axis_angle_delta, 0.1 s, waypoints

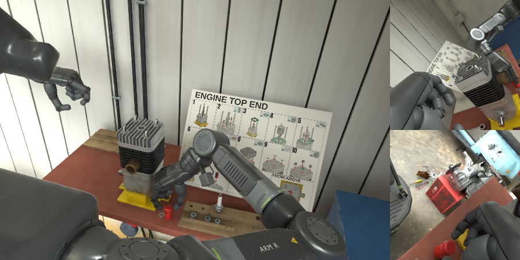R 418 -117 45, 0 0 -100, -35 94 0, 16, tips 15 25 124, 15 69 125, 6 44 74, -10 40 66, -22 39 60. L 468 163 262, 11 -36 -93, -29 88 -38, 17, tips 17 -24 106, 17 -69 108, 6 -43 74, -10 -41 66, -22 -39 60. Base. Camera -108 -326 633, 82 23 -52, 30 -95 5

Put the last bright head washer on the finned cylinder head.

right position: 0.0 0.0 -0.5; rotation: 0.55 -0.83 -0.04 0.6; gripper: 1.3; thumb: 0.0 0.3 0.0; index: 0.0 -0.2 0.0; middle: 0.0 0.0 -0.1; ring: 0.0 0.0 -0.1; little: 0.0 0.0 0.0
left position: 0.0 0.0 0.0; gripper: 1.7; thumb: 0.0 0.0 0.0; index: 0.0 0.0 0.0; middle: 0.0 0.0 0.0; ring: 0.0 0.1 0.0; little: 0.1 0.0 0.0
base: 0.0 0.0 -0.1
